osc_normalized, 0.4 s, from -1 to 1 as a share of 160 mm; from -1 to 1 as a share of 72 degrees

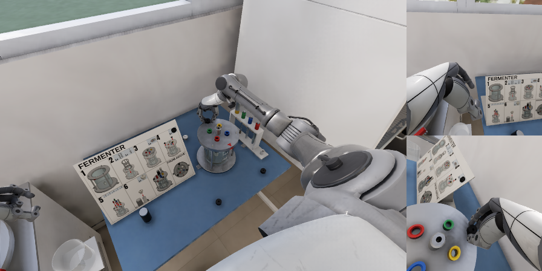R 674 -445 968, 0 0 -100, 70 72 0, 20, tips 16 33 134, 26 69 136, 6 69 135, -11 45 61. L 538 202 1123, 12 -56 -82, -98 -21 0, 18, tips 16 -27 122, 18 -75 123, 7 -47 80, -11 -43 71. Base. Head -34 48. Camera 122 -45 1617, 55 -37 -75, -56 -83 0

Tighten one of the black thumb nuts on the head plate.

[-0.003, 0.000, -0.003, 0.001, 0.003, -0.391, 0.91, 0.000, -0.008, 0.000, 0.000, 0.000, 0.000, -0.002, 0.007, 0.005, 0.000, 0.009, -0.001, 0.000, 0.000, 0.000, 0.000, 0.000, 0.000, 0.66, 0.000, 0.000, 0.000, 0.000, 0.000, 0.000, 0.000, 0.000, 0.000, 0.000, 0.000, 0.000, 0.000, 0.000, 0.000, 0.000, 0.000]
